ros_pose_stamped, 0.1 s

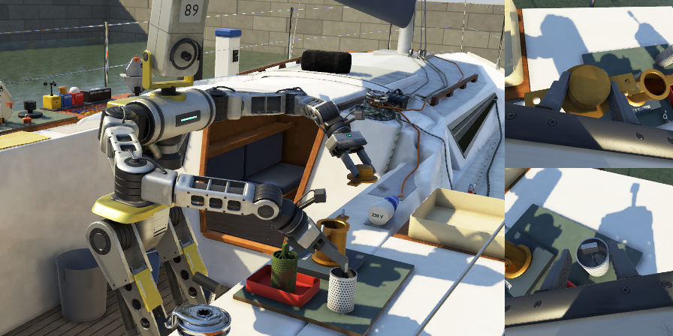R 661 -200 936, 59 53 -61, 66 -75 0, 53. L 566 210 1018, 70 -29 -65, -38 -92 0, 54. Base. Camera 1106 -1401 1485, -47 84 -27, 87 50 5
right_pose: {position: {x: 0.6611, y: -0.2000, z: 0.9364}, orientation: {x: -0.839, y: -0.319, z: -0.412, w: 0.157}}
right_gripper: {position: 0.0531}
left_pose: {position: {x: 0.5656, y: 0.2102, z: 1.0182}, orientation: {x: 0.891, y: -0.176, z: 0.411, w: 0.081}}
left_gripper: {position: 0.0536}
base: {forward: 0.0000, left: 0.0000, turn_left: 0.000}

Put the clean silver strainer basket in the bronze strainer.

right_pose: {position: {x: 0.6714, y: -0.1906, z: 0.9174}, orientation: {x: -0.840, y: -0.316, z: -0.413, w: 0.156}}
left_pose: {position: {x: 0.5649, y: 0.2102, z: 1.0200}, orientation: {x: 0.890, y: -0.176, z: 0.412, w: 0.081}}
left_gripper: {position: 0.0431}
base: {forward: 0.0000, left: 0.0001, turn_left: 0.000}
